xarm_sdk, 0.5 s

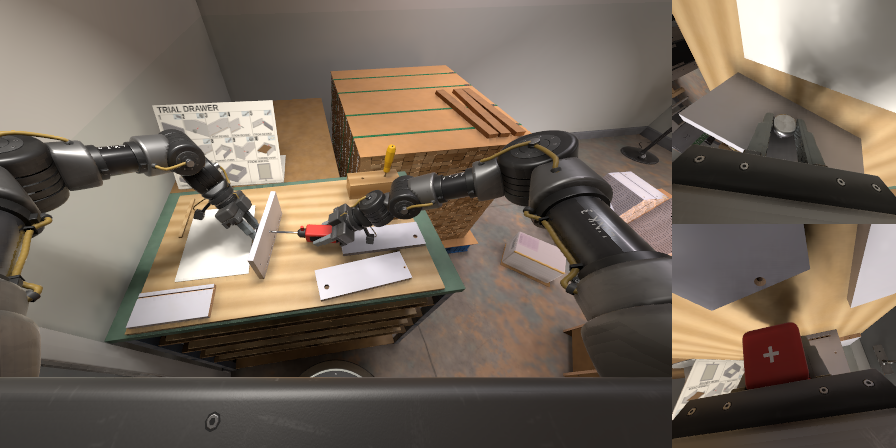R 520 52 946, 4 76 -64, -100 5 0, 42. L 521 240 963, -23 -46 -86, 96 4 -28, 31. Base. Head 0 52. Camera 125 0 1512, 62 0 -79, 0 -100 0
right.set_servo_cartesian([519.5, 52.3, 946.1, 179.8, 49.9, -93.2])
right.set_gripper_position(323)
left.set_servo_cartesian([521.4, 240.2, 962.9, -161.8, 25.8, 100.7])
left.set_gripper_position(236)
base.move(0.0, 0.0, 0.0)
head.move(0.0, 52.1)

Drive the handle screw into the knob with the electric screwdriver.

right.set_servo_cartesian([516.8, 62.8, 948.2, 179.8, 50.4, -91.7])
right.set_gripper_position(246)
left.set_servo_cartesian([522.6, 231.4, 961.5, -161.9, 27.0, 100.6])
left.set_gripper_position(0)
